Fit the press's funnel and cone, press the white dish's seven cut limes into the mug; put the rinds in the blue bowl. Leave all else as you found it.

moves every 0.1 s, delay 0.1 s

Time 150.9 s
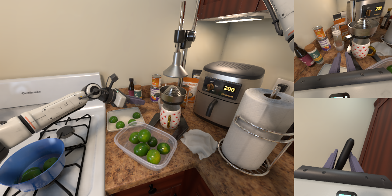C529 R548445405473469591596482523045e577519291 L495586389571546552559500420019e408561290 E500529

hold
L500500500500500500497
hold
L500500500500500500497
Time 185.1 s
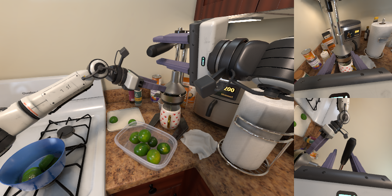C529 R508516344442502581480403488052e617542275 L516557374582539542545500411064e413554293 E500529

hold
hold
hold
hold
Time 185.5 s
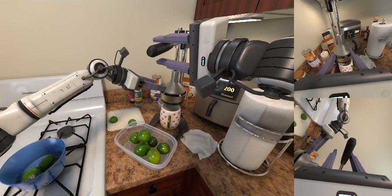C529 R509516344442502581480403488052e617542275 L516557374582539542545500411064e413554293 E500529

hold
hold
hold
R499521501495500500500
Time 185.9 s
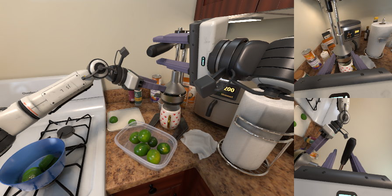C529 R509516344442502581480403488052e616542275 L516557374582539542545500411064e413554293 E500529

R498510500493501505500
R497495499492502510500
R497478500492503513500e490491509
R498463503494503515500e488485509
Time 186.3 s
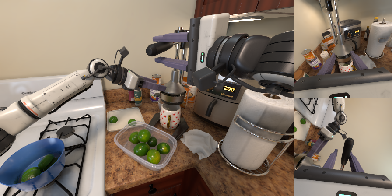C529 R507514343443504582490401497045e614541277 L515557374582539542545500411064e413554293 E500529

R500459505494503516500
R502461508494503517500
R503461510494503517500
R505461513494503517500
